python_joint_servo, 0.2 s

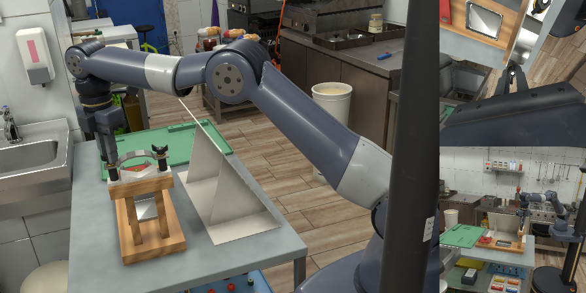R joints -39 58 25 0 97 102, 553 396 1144, -1 0 -100, -89 -45 0, 16. Torso joints 585. Base. Camera -334 509 1556, 82 -36 -43, -44 -89 -8
arm.servo_j([-0.673, 1.016, 0.432, 0.005, 1.695, 1.776])
arm.gripper.move(0.016)
torso.move(0.585)
base.move(0.000, 0.000, 0.000)

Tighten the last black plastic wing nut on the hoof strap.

arm.servo_j([-0.673, 1.019, 0.428, 0.006, 1.700, 2.232])
arm.gripper.move(0.000)
